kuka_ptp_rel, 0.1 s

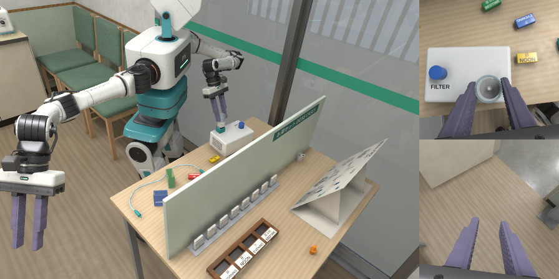R joints 89 116 -63 64 -116 82 23, 103 -908 370, 11 -56 -82, -98 -18 0, 34. L joints 67 25 -79 135 -126 100 73, 338 21 180, 33 -18 -93, -49 -87 0, 39. Torso joints 391. Base. Camera 568 -1156 972, -18 77 -62, 96 27 5

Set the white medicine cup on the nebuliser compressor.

L: PTP_REL {A1 -0.34, A2 0.30, A3 -0.40, A4 0.08, A5 -0.57, A6 -0.33, A7 -0.10}
L: GRIP(36.0)
